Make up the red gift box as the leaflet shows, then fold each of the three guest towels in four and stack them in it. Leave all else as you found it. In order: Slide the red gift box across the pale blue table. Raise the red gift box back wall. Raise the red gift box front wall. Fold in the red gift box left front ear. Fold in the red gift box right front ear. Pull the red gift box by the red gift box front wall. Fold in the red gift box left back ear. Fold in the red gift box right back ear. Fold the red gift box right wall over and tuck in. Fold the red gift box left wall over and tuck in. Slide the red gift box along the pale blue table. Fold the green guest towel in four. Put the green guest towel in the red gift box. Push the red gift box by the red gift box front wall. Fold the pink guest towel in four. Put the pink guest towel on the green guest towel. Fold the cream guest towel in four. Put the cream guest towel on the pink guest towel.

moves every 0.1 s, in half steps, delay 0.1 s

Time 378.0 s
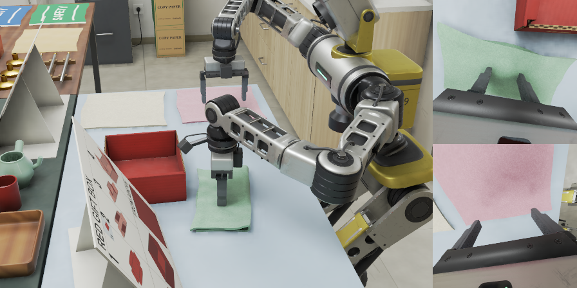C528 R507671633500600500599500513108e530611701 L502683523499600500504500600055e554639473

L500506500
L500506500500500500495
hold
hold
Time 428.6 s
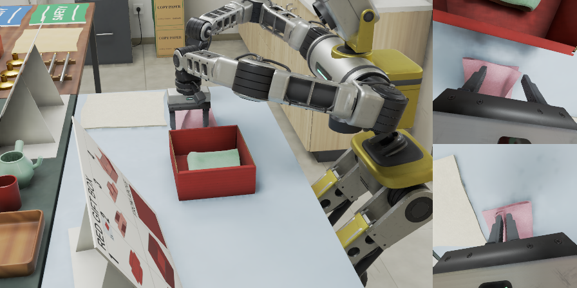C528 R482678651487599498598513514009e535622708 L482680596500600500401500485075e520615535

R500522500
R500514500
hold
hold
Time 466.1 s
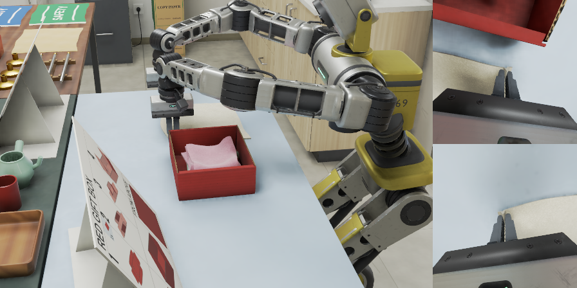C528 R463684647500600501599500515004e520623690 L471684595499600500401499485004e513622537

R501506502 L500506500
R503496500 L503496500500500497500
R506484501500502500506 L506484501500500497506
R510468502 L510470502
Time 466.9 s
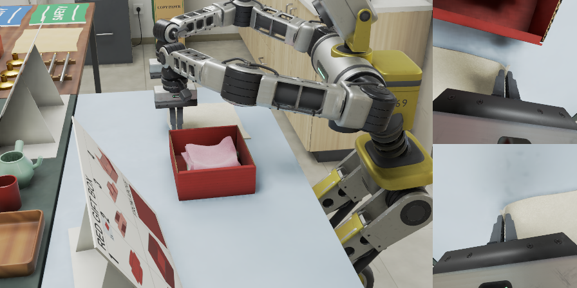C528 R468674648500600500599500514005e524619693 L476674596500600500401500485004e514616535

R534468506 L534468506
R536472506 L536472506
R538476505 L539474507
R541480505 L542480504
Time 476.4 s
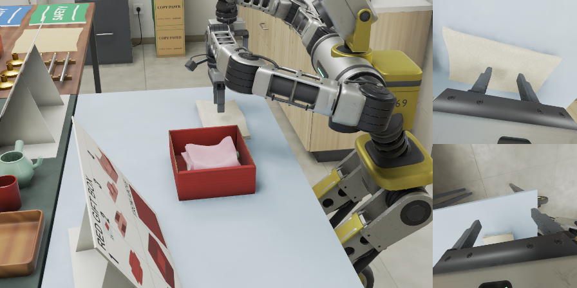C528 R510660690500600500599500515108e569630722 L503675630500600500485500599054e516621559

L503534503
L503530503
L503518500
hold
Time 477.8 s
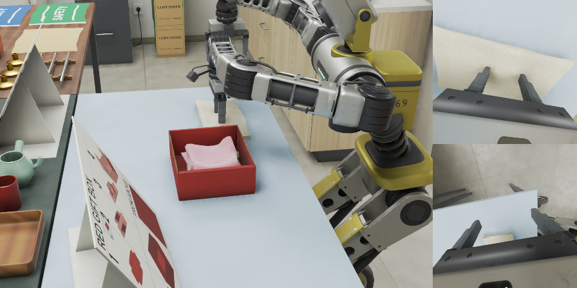C528 R511660690500600500599500515108e569630722 L504683630500600500485500599062e516625559

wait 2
L500506500499500498494
hold
L500506500500500500497
hold
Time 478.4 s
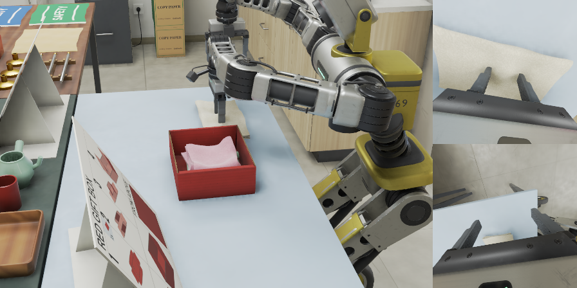C528 R511660690500600500599500515108e569630722 L503683630500600500485500599053e516625559

L499506498500500500494
hold
L497506500500500500494
hold
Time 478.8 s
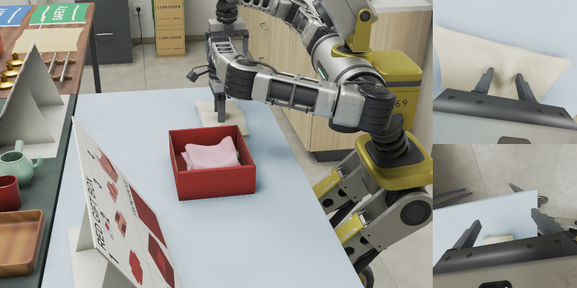C528 R511660690500600500599500515108e569630722 L503683630500600500485500599042e516625559

L496506498499500498497
hold
L497506500500500500500
hold
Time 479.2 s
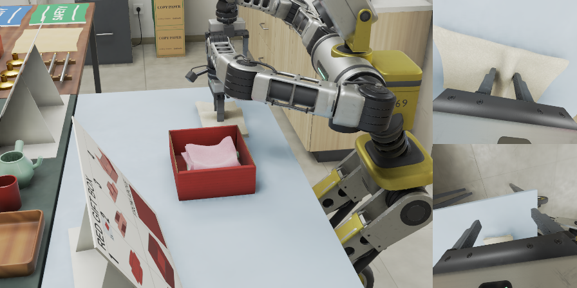C528 R511660690500600500599500515108e569630722 L503683630501600500486500599039e516625559

L499506498
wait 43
L499508498500500500494
hold
L497506500500500500494
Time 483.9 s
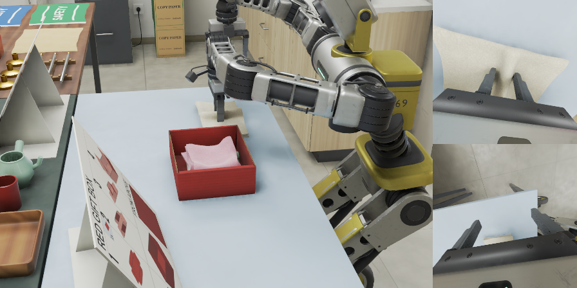C528 R511660690500600500599500515108e569630722 L503683630500600500486500599033e516625559

L496506498
L496506498500500500494
hold
L497506500497500500494
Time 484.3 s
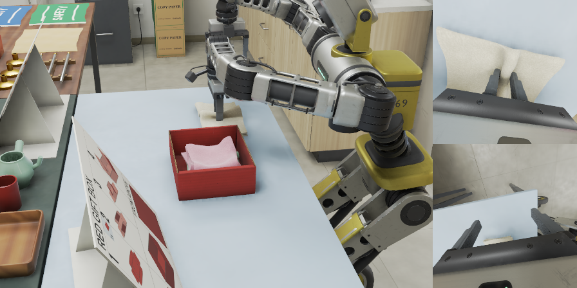C528 R511660690500600500599500515108e569630722 L503683630500600501486499599024e516625559

L497508500
R498500501 L497508500500500500494
L496506498
L496508498500500500494
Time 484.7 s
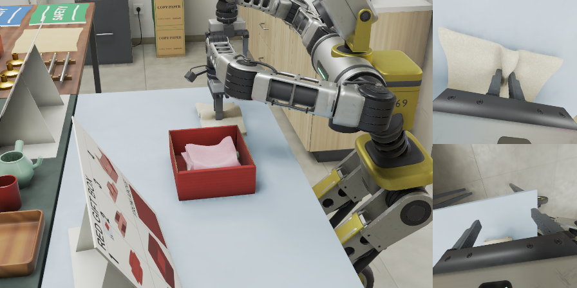C528 R510660690500600500599500515108e569630722 L502683630501600500486500599016e516625559

hold
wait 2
L496508498500500500495
L496508498500500500504
hold
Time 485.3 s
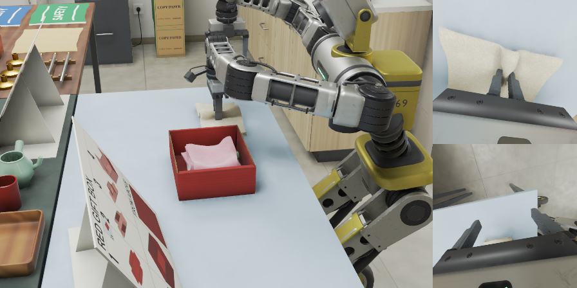C528 R510660690500600500599500515108e569630722 L502683630501600500486500599014e516625559

hold
L497498497
L497486497
L499472498498498501500
L499458498498498501504
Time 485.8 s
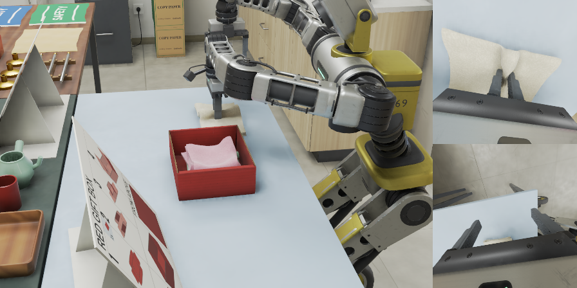C528 R510660690500600500599500515108e569630722 L502680630500600500485500599014e516623559

L499452498
L499452498
L499452498
L499452498
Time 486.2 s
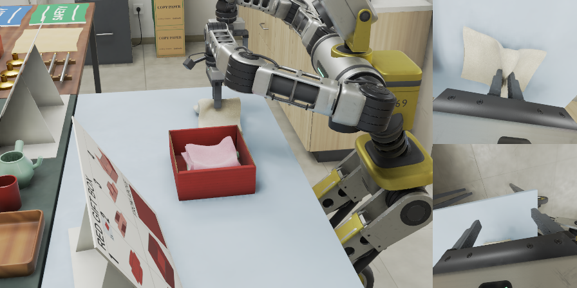C528 R510660690500600500599500515108e569630722 L501671629500600500485500599013e517618559

L500452497
L498454494
L495456488
L490458482
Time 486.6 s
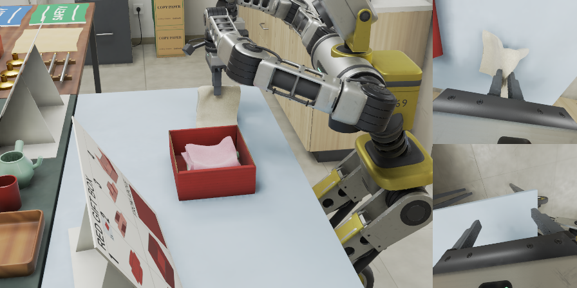C528 R510660690500600500599500515108e569630722 L501659628500600500485500599013e518613558

L488462476
L487464475
L487464472
L487466472
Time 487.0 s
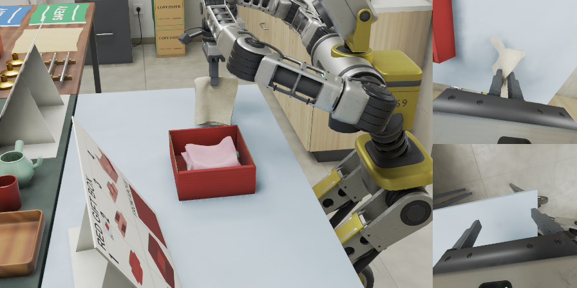C528 R510660690500600500599500515108e569630722 L498652623500600500485500599013e518610554

L487474469498500501500
L488482463
L488488458
L489492455
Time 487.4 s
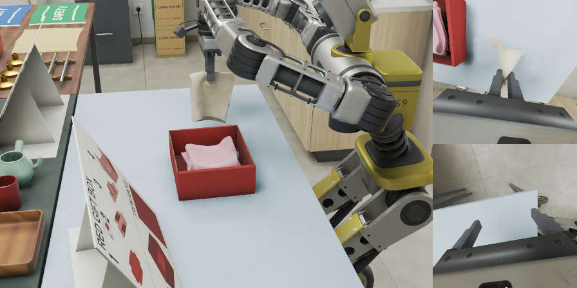C528 R510660690500600500599500515108e569630722 L495647615499600499485501599013e518607548

L487494453
L489494452
L490496454
L490496454e504488461
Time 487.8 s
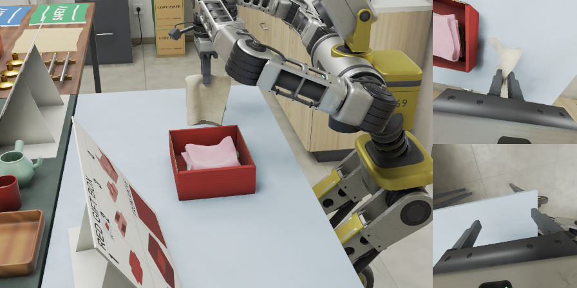C528 R510660690500600500599500515108e569630722 L493645606499600499485500599013e517608539

L490496454e510480458
L493494454e508486460
L496498454e505496459
L500498453
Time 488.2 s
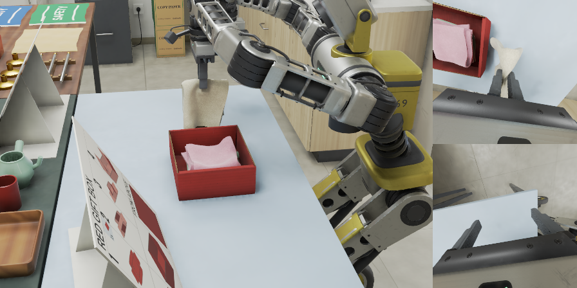C528 R510660690500600500599500515108e569630722 L491645595499600499485501599013e519605529

L505500452
L506500454
L506502454
L506502454
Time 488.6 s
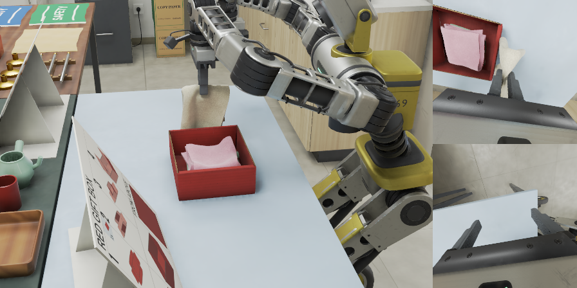C528 R510660690500600500599500515108e569630722 L492645585499600499485501599013e520606519

L506504454
L507506452
L507506452
L506506454
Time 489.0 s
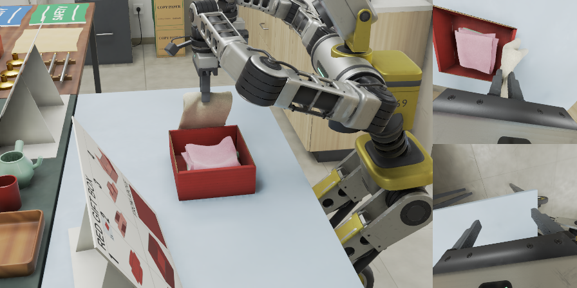C528 R510660690500600500599500515108e569630722 L494646574499600499485500599013e523608510

L505506462499500498500
L504504473
L503502487
L502500496
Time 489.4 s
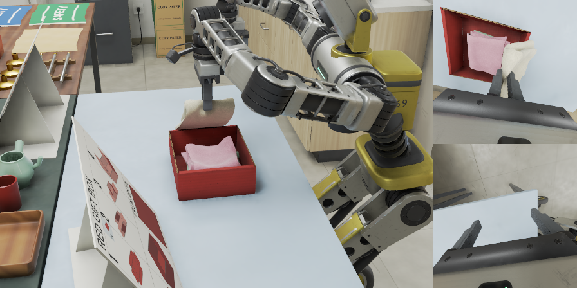C528 R510660690500600500599500515108e569630722 L494647568500600499485501599013e525609505

hold
hold
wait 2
L501502494
L501506486
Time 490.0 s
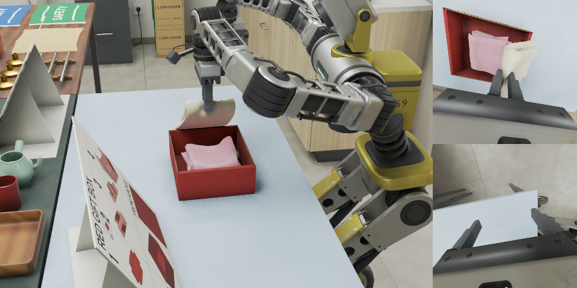C528 R510660690500600500599500515108e569630722 L495647567500600499485501599013e525609504

L502512477
L504514473
L504514471
L506514469e517502473
